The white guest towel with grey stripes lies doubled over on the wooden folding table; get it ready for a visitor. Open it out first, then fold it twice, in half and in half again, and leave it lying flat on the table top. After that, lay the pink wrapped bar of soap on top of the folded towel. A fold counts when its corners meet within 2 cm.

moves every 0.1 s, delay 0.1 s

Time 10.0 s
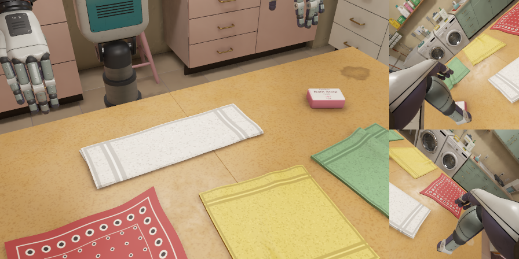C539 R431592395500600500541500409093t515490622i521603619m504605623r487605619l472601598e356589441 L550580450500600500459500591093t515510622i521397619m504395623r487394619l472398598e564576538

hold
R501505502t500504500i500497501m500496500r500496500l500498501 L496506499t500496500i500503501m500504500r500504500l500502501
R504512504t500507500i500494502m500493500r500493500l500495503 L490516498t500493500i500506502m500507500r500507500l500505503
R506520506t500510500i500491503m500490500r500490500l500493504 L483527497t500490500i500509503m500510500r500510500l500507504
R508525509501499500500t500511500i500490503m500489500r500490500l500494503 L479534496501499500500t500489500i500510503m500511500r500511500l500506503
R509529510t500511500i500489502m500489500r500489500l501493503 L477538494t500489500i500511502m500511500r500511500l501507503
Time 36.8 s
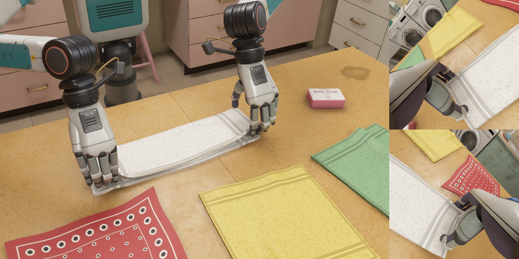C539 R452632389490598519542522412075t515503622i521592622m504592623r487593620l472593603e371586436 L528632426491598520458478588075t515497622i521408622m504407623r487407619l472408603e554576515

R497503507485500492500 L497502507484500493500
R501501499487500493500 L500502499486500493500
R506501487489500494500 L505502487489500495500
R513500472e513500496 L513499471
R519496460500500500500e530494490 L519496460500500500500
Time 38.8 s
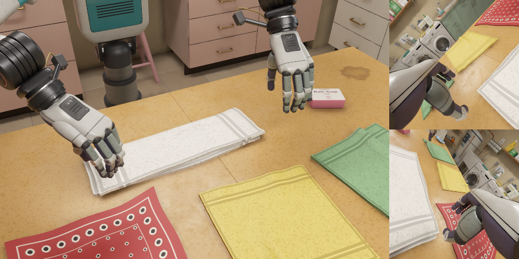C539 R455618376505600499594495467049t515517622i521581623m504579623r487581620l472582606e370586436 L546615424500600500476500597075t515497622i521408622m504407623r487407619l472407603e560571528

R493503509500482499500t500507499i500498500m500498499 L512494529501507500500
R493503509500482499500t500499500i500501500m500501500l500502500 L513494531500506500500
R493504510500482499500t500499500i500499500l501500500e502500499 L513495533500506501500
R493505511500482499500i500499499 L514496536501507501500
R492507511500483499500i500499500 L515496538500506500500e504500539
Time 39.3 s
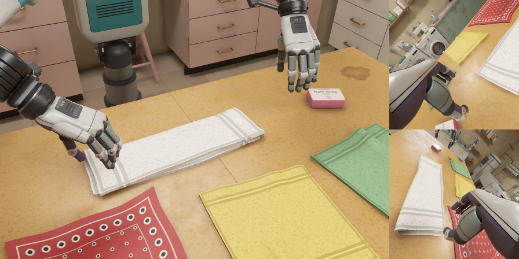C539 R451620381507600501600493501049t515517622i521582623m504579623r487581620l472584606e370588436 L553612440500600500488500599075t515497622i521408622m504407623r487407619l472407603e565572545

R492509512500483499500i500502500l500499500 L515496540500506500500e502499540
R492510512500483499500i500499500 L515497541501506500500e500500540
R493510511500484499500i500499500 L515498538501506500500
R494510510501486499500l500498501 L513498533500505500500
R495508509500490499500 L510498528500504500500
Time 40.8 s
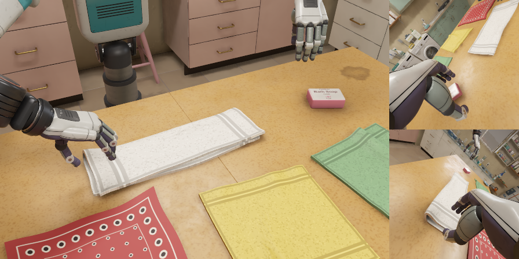C539 R446629390510599504589489544050t515515622i521580623m504580623r487581620l472582606e372592437 L565611471500600500504500600075t515497622i521408622m504407623r487407619l472407603e565574575

R503515499
R503515499
R502512500500499500500
R502509500
R502507500
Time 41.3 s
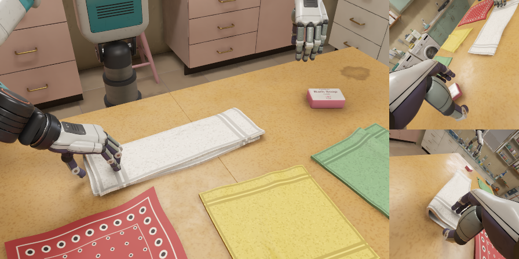C539 R447636390510599505589489545050t515515622i521580623m504580623r487581620l472582606e374596437 L565610471500600500504500600075t515497622i521408622m504407623r487407619l472407603e565574575

R501504500
L499500500
hold
Rt500502500i500499500m500497500r500497500l500497501
Rt500504500i500497500m500495500r500495500l500495501
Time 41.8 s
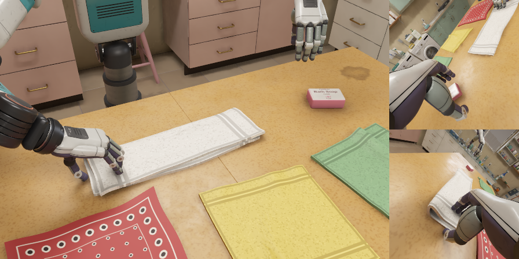C539 R448638390510599505588489545050t515515622i521580623m504580623r487581620l472582606e375596437 L565611471500600500504500600075t515497622i521408622m504407623r487407619l472407603e565574575

Rm500495500r500495500
Ri500497500m500495500r500494500l500495501
Rt500502500i500496500m500494500r500494500l500495501
Ri500494500r500494500l500494500
Rt500504500i500493500m500494500r500494500
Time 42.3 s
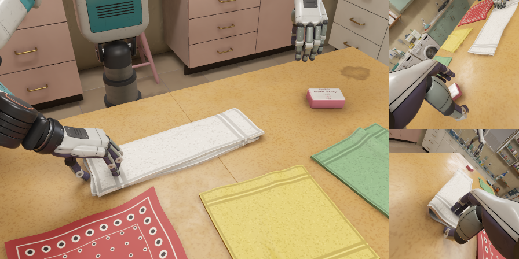C539 R448638390510599505588489545041t515519622i521576623m504574623r488572620l472574608e375596437 L565611471500600500504500600075t515497622i521408622m504407623r487407619l472407603e565574575

Rt500505500i500493500m500494500r500494500l500496500
Rt500505500i500493500m500494500r500493500l500494500
Rt500505500i500492500m500494500r500493500l500494500
R499501500t500505499i500492499m500494499r500493500l500494500
R500501500t500505500i500492499m500493500r500493499l500496500
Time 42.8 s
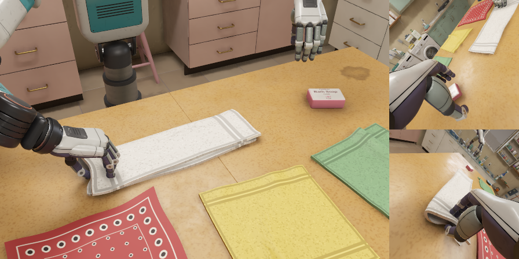C539 R448638390510599505589489545025t515526622i521565623m504566623r488561620l472565608e375596437 L565611470500600500504500600075t515497622i521408622m504407623r487407619l472407603e565574575

Rt500505500i500494499m500494500r500493499l500496500
R500501500t500504500m500495500r500494500l500496500
Rt499505500i500496499m500494500r500495500l500496500
Rt499505500i500495499m500494500r500495500l500496500
Rt500506500m500494500r500495500l500496500 L499499499
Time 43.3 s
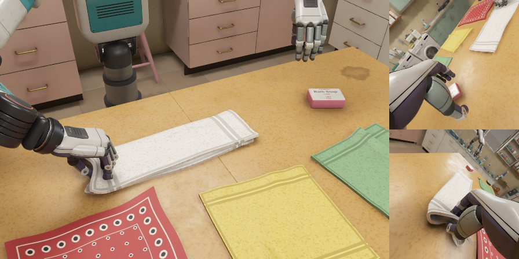C539 R448638390510599505588489545013t515531622i521559622m504559623r487553620l472559608e375596437 L565611471500600500504500600075t515497622i521408622m504407623r487407619l472407603e565574575

Rt500506499i500498499m500493499r500495500l500495499
Rt500507499i500496499m500493499l500495499
Rt500508499i500495499m500498499l500495499
Rt500503499l501500500 L500500500
Ri500495499l501499500
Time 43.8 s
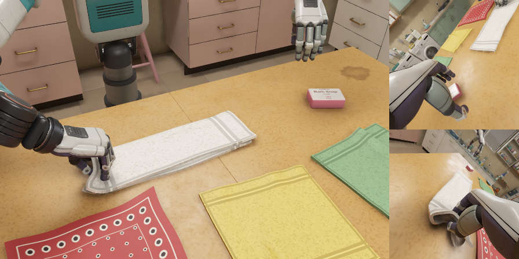C539 R448638390510599505588489545007t515533623i521556621m504555624r487549620l472552607e375596437 L565610471500600500504500600075t515497622i521408622m504407623r487407619l472407603e565574575

Rl500498500
Ri500495499
hold
Ri500495498
Ri500495498
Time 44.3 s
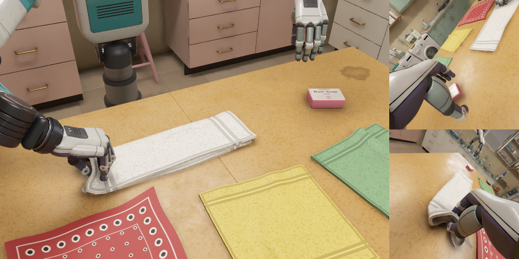C539 R448638390510599505588489545008t515532623i522554621m504555623r487549620l472550606e375596437 L565611470500600500504500600075t515497622i521408622m504407623r487407619l472407603e565574575

Rt501508498i499497499m500498499
Rt502516495i499494498m500496498
R500501500t503524491i498490496m501494497
Rt503525489i499488495 L500500500
Rt503524490 L500499500
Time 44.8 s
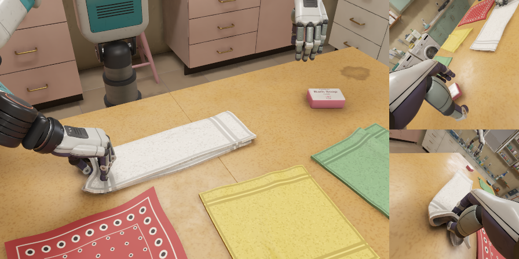C539 R448638390510599505588489545005t515534623i521553620m504554622r487548620l472550606e375596437 L565611471500600500504500600075t515497622i521408622m504407623r487407619l472407603e565574576

Ri499489496 L499499500
hold
L500500500
R500501501t503524490i499489496m500493498 L500500501
hold
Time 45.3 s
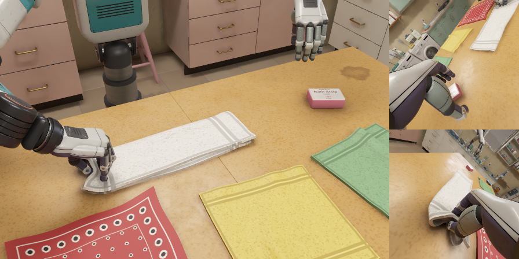C539 R448638390510599505589489545004t515534622i521552620m505554623r487549620l472550606e375596437 L565611470500600500504500600075t515497622i521408622m504407623r487407619l472407603e565574575

hold
Rm500493497
hold
R501497501499500502500
R502492501498500504500
R505483502497499506500i500489496
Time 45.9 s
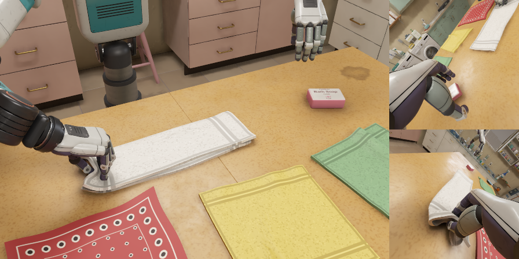C539 R448636390507600503589492545004t514534623i520552620m504554623r487548620l472550606e375595436 L565611471500600500504500600075t515497622i521408622m504407623r487407619l472407603e565574575

R509475505496498507500e507481495 L500499500
R516468508496499507500t503525490m501493497e510478495
R522464511497500506500i499489495e514479495
R518473510t503526489m501492497
R507488504i498488495
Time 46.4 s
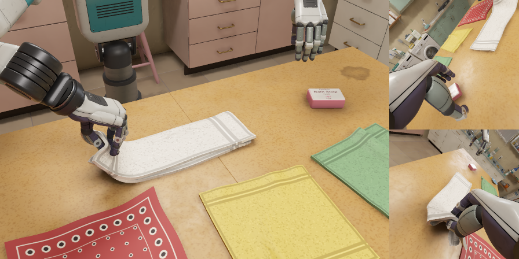C539 R456621394496600498588505547003t516535623i523552620m505554623r487548620l472550606e381586434 L565611471500600500504500600075t515497622i521408622m504407623r487407619l472407603e565573575

R500497501500500500500t502526489m500491496
L499499501
Rm500491496
R501501500i497487495 L501500501
R500500500
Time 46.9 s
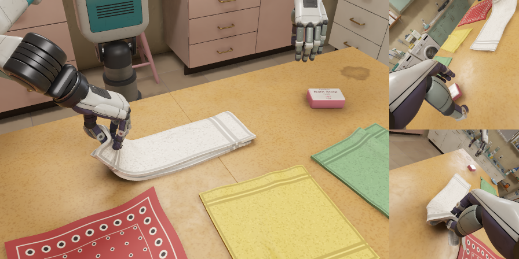C539 R456620394496600498588505547003t516535623i523552620m504554624r487548620l472550606e381585434 L565611470500600500504500600075t515497622i521408622m504407623r487407619l472407603e565573575

hold
Rt503527489
hold
R501498502
R509490505499500502500m501490496
R519481509498500503500
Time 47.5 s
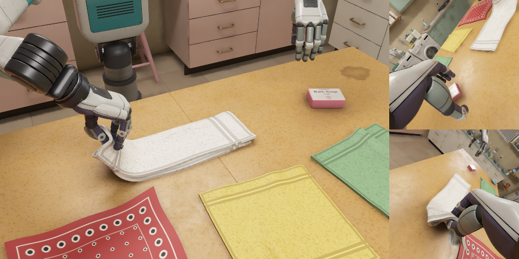C539 R457620394496600498588505547003t515535623i522552620m504554624r487548620l472550606e381585434 L565610471500600500504500600075t515497622i521408622m504407623r487407619l472407603e565573575

R528477514498500505500
R533476517497500506500
R537476519495500507500 L500500500
R539479520495500509500e537477503
R541485521494500510500t503527488e544478505
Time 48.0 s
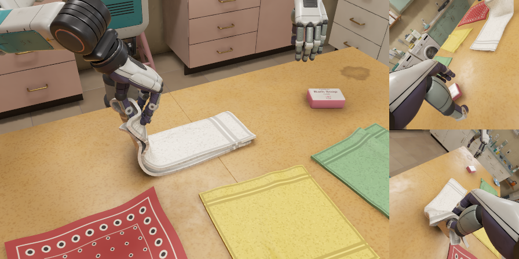C539 R472609401486599492587516546003t515535623i522552620m504554624r487548620l472550606e394578433 L565611470500600500504500600075t515497622i521408622m504407623r487407619l472407603e565573575

R542492522493500511500e546481509
R541505521493500513500
R539515520493500513500
R537524520492500513500 L500499501
R535528519492500513500
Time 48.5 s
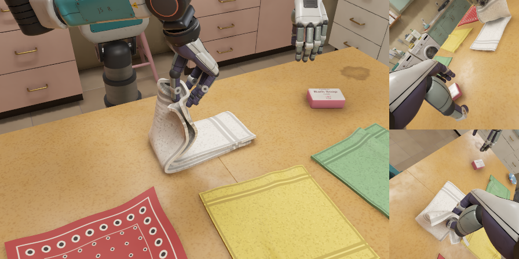C539 R494608412464591481580541543003t515534624i521551620m504553624r487548620l472550606e421569439 L565611471500600500504500600075t515497622i521408622m504407623r487407619l472407603e565573576

R533530516494500511500 L500500499
R530528514495500509500 L499500500
R524524512496500506500 L499499500
R520520510496499504500
R514517507497499503500
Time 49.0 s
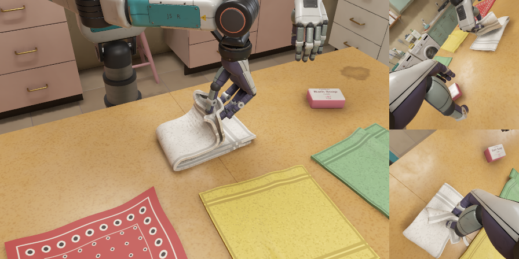C539 R511623420446580472570560538003t515534624i521550620m504553624r487548620l472550606e448573455 L565611470500600500504500600075t515497622i521408622m504407623r487407619l472407603e565573575

R510511507498500502500 L500499502
R505505503499500501500i499488495
hold
Rt502529488m500490496
Ri494491496 L499500500
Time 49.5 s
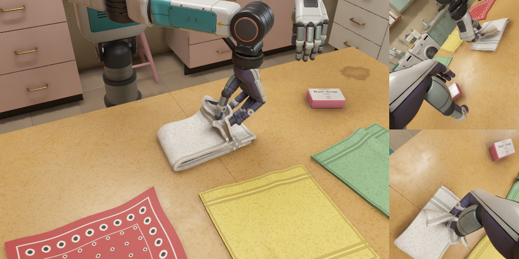C539 R515628422444577470568564536002t516534624i526549619m505553624r487548620l472550606e459575466 L565610471500600500504500600075t515497622i521408622m504407623r487407619l472407603e565573575

hold
Ri495490495
Ri497488495
hold
R500498501
hold
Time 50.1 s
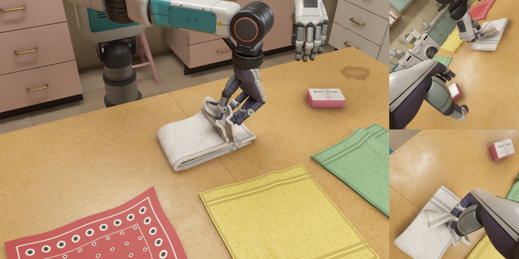C539 R515628422444577470568564536003t514534624i522550620m503553625r487548620l472550606e459575466 L565611471500600500504500600075t515497622i521408622m504407623r487407619l472407603e565573575

hold
hold
R500500501501500499500
R501499502501500498500
Rt503520491i499496498m501497497r500506501l499505501 L500499500
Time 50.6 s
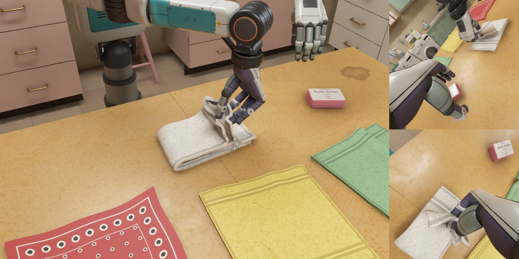C539 R515628422445578470569563536003t514534624i522550620m503553625r487548620l472550606e458575465 L565611471500600500504500600075t515497622i521408622m504407623r487407619l472407603e565573575

Rt502503496i499510502m501510499r499515501l499511502
Rt501491498i500516503m501514499r499522500l500518502
R500499501t501489499i499522503m501517499r500518499l501518501
Rt500487500i499517501m500512499r501510499
Rt500494500i500508500m500506499r501504499l501507499
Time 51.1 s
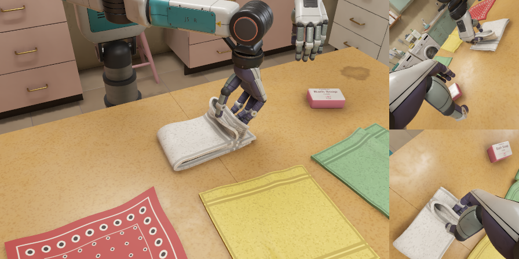C539 R516628422445578470569562537027t515526622i521568623m504568623r487569620l472569608e458575465 L565610470500600500504500600075t515497622i521408622m504407623r487407619l472407603e565573575

Rt500499500i500501500
R499500500501500499500i500498500
R499500500502500496500t500497500i500502500m500503500r500504500l500504499
R499499499504500492500t500493500i500506500m500507500r500507500l500507499
R498499499506500489500t500490500i500509500m500510500r500510500l500508498
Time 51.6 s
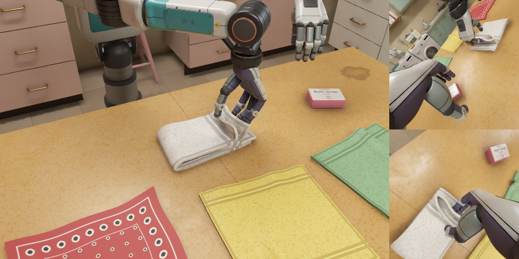C539 R516628423449581472571559538037t515522622i521574623m504573623r487573619l472576608e455575461 L565611470500600500504500600075t515497622i521408622m504407623r487407619l472407603e565573575

R499499500508500487500t500489500i500511500m500511500r500511500l500510498e470504473
R498498500509500485500t500489500i500511500m500511500r500512500l500510497
R497498499509500484500t500488500i500511499m500511500r500511500l500510497
R496500498509500484500r500508500e468509479
R496502498509500485500e470508483
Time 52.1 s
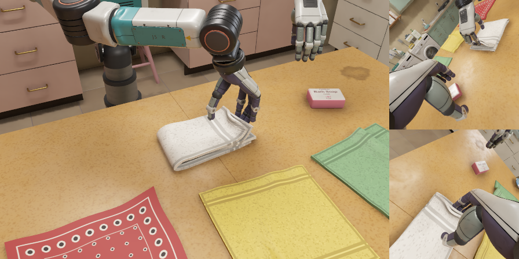C539 R516628423473595485584531545070t515505622i521590623m504590623r487590619l472590604e438579447 L565610470500600500504500600075t515497622i521408622m504407623r487407619l472407603e565573575

R495503498509500485500l500502499
R494504497509500484500
R493503497509500484500
R497502499508500485500 L500499501
R514501507506501490500
